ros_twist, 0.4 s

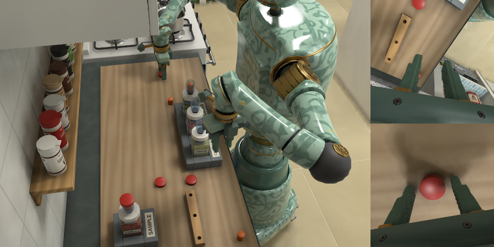R 404 -299 24, 1 0 -100, 9 -100 0, 56. L 301 341 241, 0 0 -100, -96 -28 0, 32. Base. Camera 517 1011 1037, -11 -69 -71, -99 16 0

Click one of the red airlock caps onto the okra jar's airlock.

right_twist: {linear: {x: -0.001, y: -0.002, z: 0.001}, angular: {x: 0.00, y: 0.00, z: 0.00}}
right_gripper: {position: 0.020}
left_twist: {linear: {x: 0.000, y: 0.000, z: 0.000}, angular: {x: 0.00, y: 0.00, z: 0.00}}
left_gripper: {position: 0.032}
cmd_vel: {linear: {x: 0.000, y: 0.000}, angular: {z: 0.000}}
